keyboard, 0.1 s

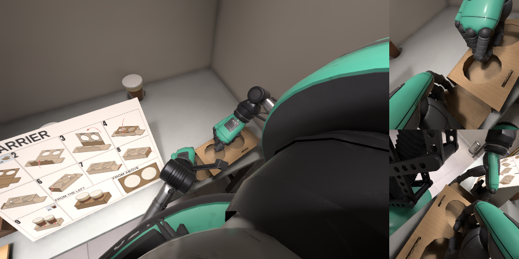R 125 544 288, -2 100 1, -82 -1 -58, 4, tips 18 32 106, 18 59 108, 7 44 69, -10 41 61, -22 40 55. L 11 554 208, 19 98 -6, 12 -9 -99, 47, tips 14 -4 123, 15 -89 124, 6 -43 75, -10 -40 66, -21 -39 59. Base. Head -36 54. Camera 593, 2 83 56, 100 -3 0

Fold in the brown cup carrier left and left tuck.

R> x3 L> a1 s1 k2 q3 thumb 1 0 -1
